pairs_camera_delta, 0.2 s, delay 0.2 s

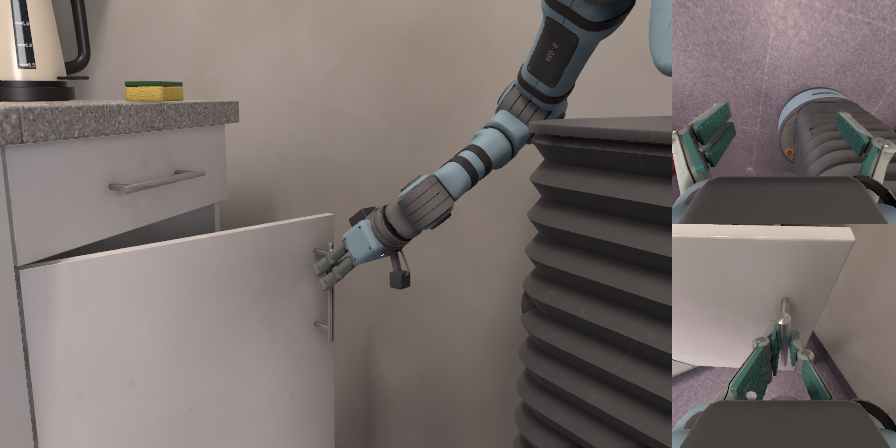R -9 79 1007, -57 47 67, 70 -14 70, 11. L 199 233 255, 0 98 21, -44 -18 88, 120. Camera 884, 0 -98 -21

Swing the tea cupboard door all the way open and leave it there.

R: position x=+39 y=+13 z=-54 rotation rx=-0.1 ry=+2.9 rz=-0.1 grip=-11 | L: position x=+1 y=+0 z=+0 rotation rx=+0.0 ry=+0.0 rz=+0.2
